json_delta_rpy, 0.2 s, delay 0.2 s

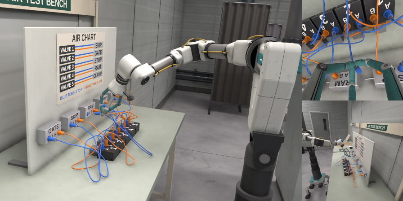R 681 -288 172, 46 -21 -86, 69 69 21, 0, tips 0 0 199, 8 6 199, -7 3 197. Base. Camera 183 948 607, 21 -94 -26, -97 -23 7

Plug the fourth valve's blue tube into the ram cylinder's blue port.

{"arm": {"position": {"x": 5.4, "y": -11.3, "z": -5.6}, "grip": 0.04, "thumb": {"thumb_x": 0.0, "thumb_y": -7.8, "thumb_z": 3.9}, "index": {"index_x": 9.2, "index_y": 5.4, "index_z": 5.4}, "middle": {"middle_x": -9.2, "middle_y": 5.3, "middle_z": 4.8}}}
